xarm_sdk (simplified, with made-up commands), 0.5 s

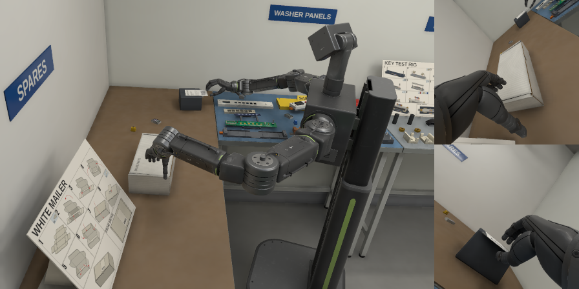R 625 -475 883, 74 35 -57, 52 24 82, 24, tips 12 21 104, 18 58 105, 3 58 105, -10 58 102, -23 60 92. L 557 341 938, 4 -5 -100, -64 77 -7, 81, tips 13 10 103, 18 -90 104, 3 -89 105, -11 -90 102, -24 -88 86. Base. Camera 128 1381 1709, 19 -84 -51, -96 -27 8
right.set_servo_cartesian([625.3, -474.9, 882.6, 124.9, -0.3, 115.2])
right.set_gripper_position(253)
right.move_thumb(12.4, 21.0, 104.3)
right.move_index(17.5, 57.6, 105.4)
right.move_middle(3.3, 57.5, 105.4)
right.move_ring(-10.4, 58.1, 102.3)
right.move_little(-22.9, 59.7, 91.9)
left.set_servo_cartesian([557.2, 340.5, 937.7, -176.2, -0.1, -140.3])
left.set_gripper_position(850)
left.move_thumb(12.8, 10.3, 103.3)
left.move_index(18.1, -89.7, 103.6)
left.move_middle(3.2, -89.4, 105.3)
left.move_ring(-11.0, -90.4, 102.4)
left.move_little(-23.6, -87.7, 85.9)
base.move(0.0, 0.0, 0.0)

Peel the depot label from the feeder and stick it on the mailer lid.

right.set_servo_cartesian([643.0, -466.3, 880.1, 124.4, -0.2, 115.0])
right.set_gripper_position(251)
right.move_thumb(12.2, 21.0, 104.4)
right.move_index(17.5, 57.6, 105.7)
right.move_middle(3.3, 57.7, 105.5)
right.move_ring(-10.4, 57.7, 102.3)
right.move_little(-22.9, 59.5, 91.9)
left.set_servo_cartesian([556.4, 340.7, 938.2, -176.2, -0.1, -140.3])
left.move_thumb(12.8, 10.4, 103.4)
left.move_index(18.1, -89.6, 103.7)
left.move_middle(3.1, -89.6, 105.3)
left.move_ring(-10.9, -90.4, 102.4)
left.move_little(-23.6, -87.9, 85.8)
base.move(0.0, 0.2, 0.0)
